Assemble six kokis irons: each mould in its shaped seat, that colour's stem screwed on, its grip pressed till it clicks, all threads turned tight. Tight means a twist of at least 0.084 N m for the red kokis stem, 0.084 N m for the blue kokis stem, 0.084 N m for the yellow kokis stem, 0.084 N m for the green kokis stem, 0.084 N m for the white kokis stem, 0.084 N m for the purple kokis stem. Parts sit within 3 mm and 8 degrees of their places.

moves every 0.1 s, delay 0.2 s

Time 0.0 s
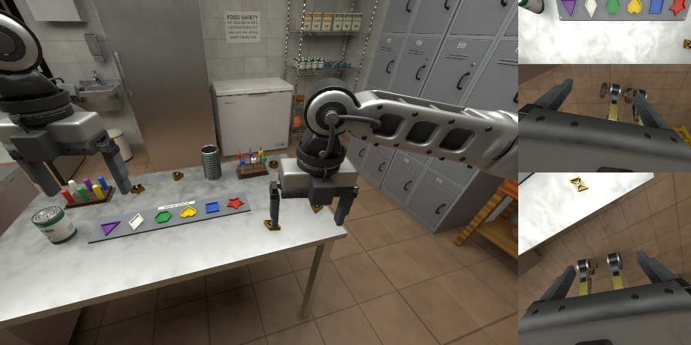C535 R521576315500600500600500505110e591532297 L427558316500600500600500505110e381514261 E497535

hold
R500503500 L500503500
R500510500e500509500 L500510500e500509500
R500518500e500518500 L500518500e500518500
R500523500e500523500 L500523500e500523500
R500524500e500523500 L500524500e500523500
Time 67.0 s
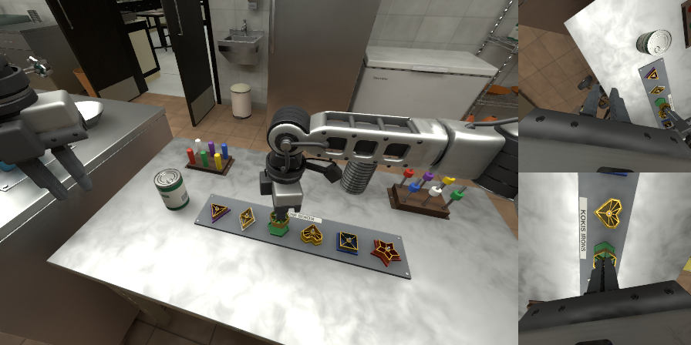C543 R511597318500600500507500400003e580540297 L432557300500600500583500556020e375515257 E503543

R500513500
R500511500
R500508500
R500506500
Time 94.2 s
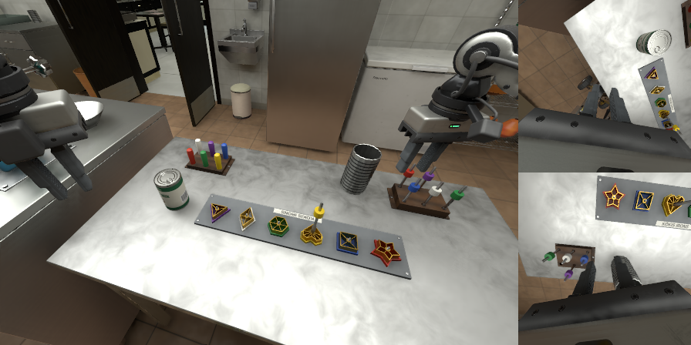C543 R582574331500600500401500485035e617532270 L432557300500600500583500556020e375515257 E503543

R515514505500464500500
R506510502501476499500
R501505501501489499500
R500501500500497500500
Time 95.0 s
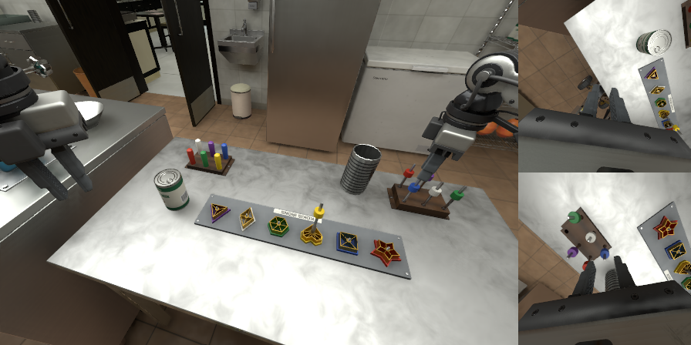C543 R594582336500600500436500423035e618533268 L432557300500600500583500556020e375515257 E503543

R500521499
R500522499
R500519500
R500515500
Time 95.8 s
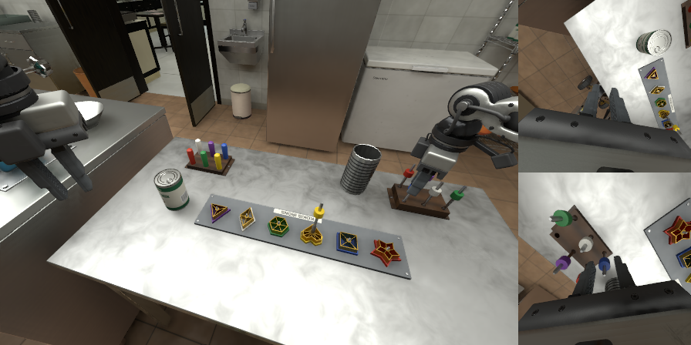C543 R594594335500600500436500424035e618537268 L432557300500600500583500556020e375515257 E503543

R500500500500500500466
hold
hold
hold
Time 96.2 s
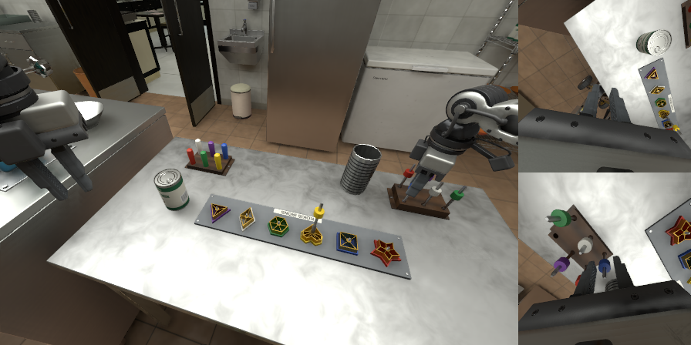C543 R594595336500600500436500424019e618538268 L432557300500600500583500556020e375515257 E503543

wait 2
R500494500
R500488500
R500480500
R499475499500498500500
R496469498500488500500
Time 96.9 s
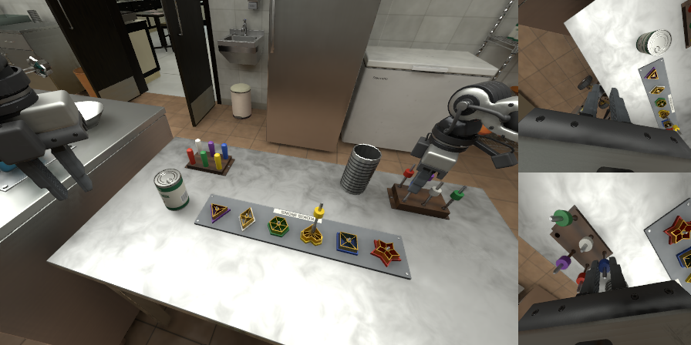C543 R594593336500600500436500424018e618537268 L432557300500600500583500556020e375515257 E503543

R491467495500475500500
R482471490500463500500
R475479484500455500500
R470488481500452500500
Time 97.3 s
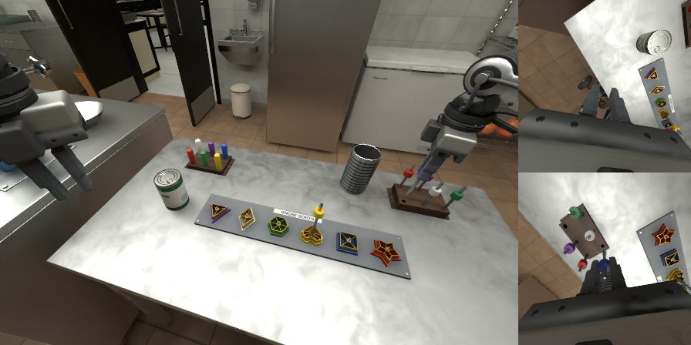C543 R592580334500600500451500413018e618533268 L432557300500600500583500556020e375515257 E503543

R469494480500451500500e501495500
R467499480499451500500
R467502480499451500500
R467504480499451500500
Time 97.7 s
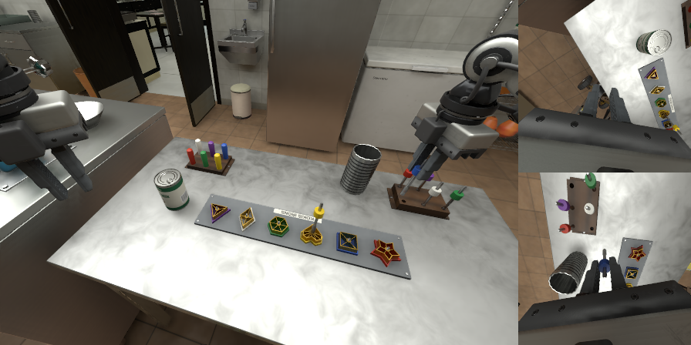C543 R580574327501600501518500402018e619531267 L432557300500600500583500556020e375515257 E503543

R468504480500451501500
R468505480500451501500
R468505481500451500500
R470505482499451500500e493499511
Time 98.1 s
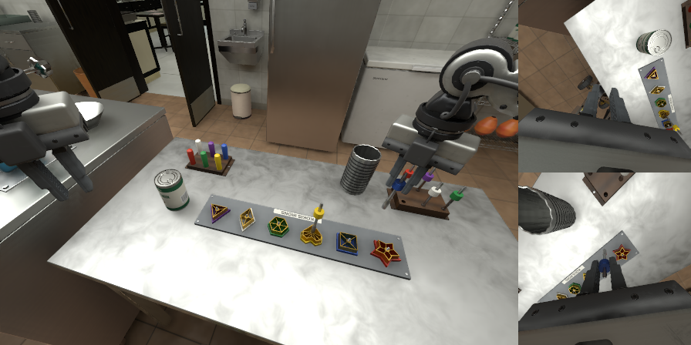C543 R566576318500600500579500439018e617532269 L432558300500600500583500556020e375515257 E503543

R474505484499451500500
R480506487500451500500
R485508491500452500500
R492509495500459500500
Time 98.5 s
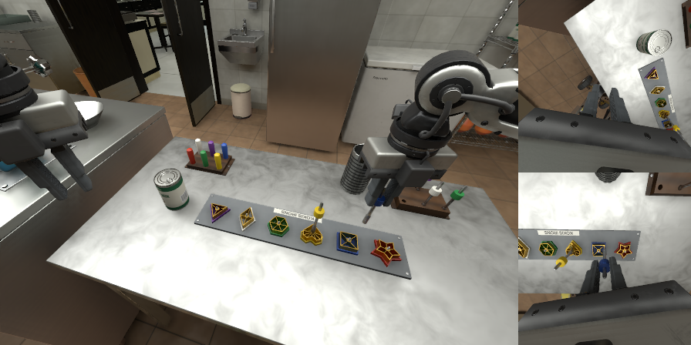C543 R553577310500600500600500507018e614532273 L432557300500600500583500556020e375515257 E503543

R496508498500468500500
R499504499500482500500
R500501500
hold
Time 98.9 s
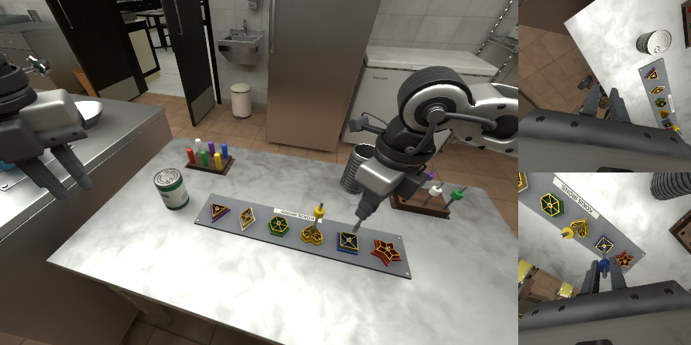C543 R549581308500600500578500563018e613534275 L432557300500600500583500556020e375515257 E503543

R500500500500500500500
R500501500500499500500
R500506500500494500500
R500511500500489500500
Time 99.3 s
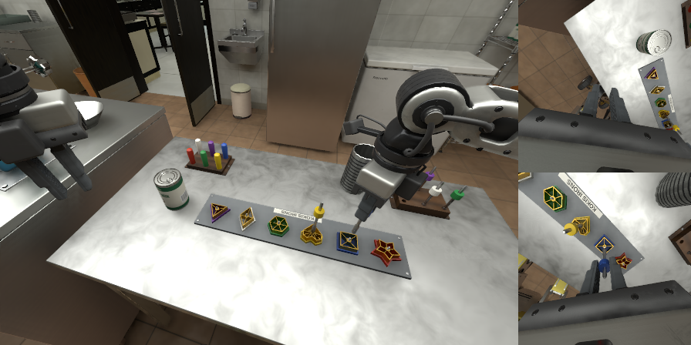C543 R549581308500600500574500567018e613534275 L432557300500600500583500556020e375515257 E503543

R500513500500486500500
R501512500500487500500
R501511500500492500500
R500509500
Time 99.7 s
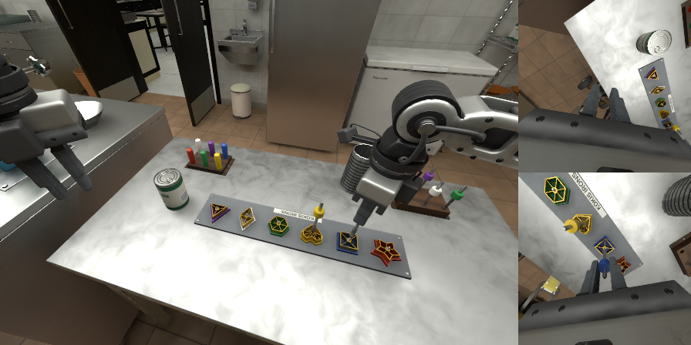C543 R549585308500600500564500577018e613536275 L432557300500600500583500556020e375515257 E503543

R499506500
R500504500500504500500
R500502500500523500500
R500502500500544500500e500499500
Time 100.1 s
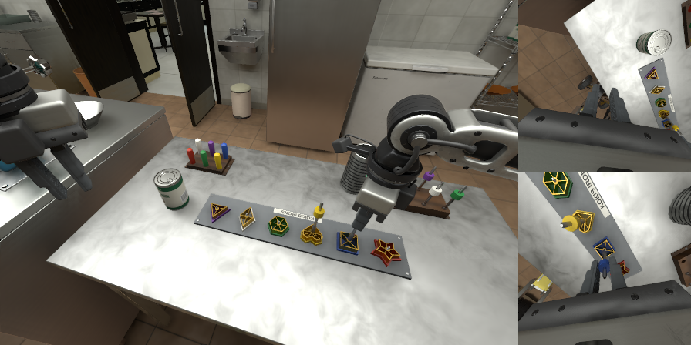C543 R549589308500600500559500581018e613538274 L432557300500600500583500556020e375515257 E503543

R500502500500554500500
R500502500500557500500
R500502500500557500500
R500502500500557501500
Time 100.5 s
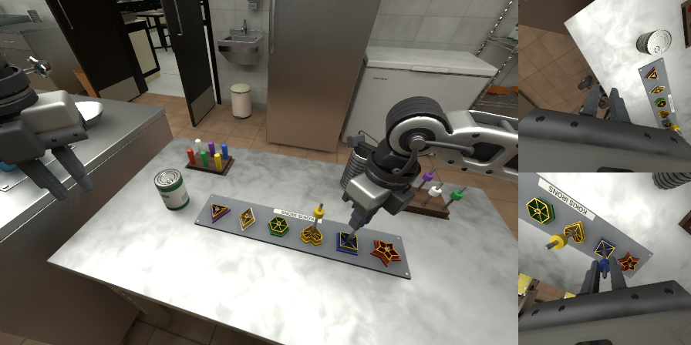C543 R549589308500600500591500541018e613538274 L432557300500600500583500556020e375515257 E503543

R500502500500557501500
R500502500500558500500
R500502500500558500500e500500500
R500502500500557500500
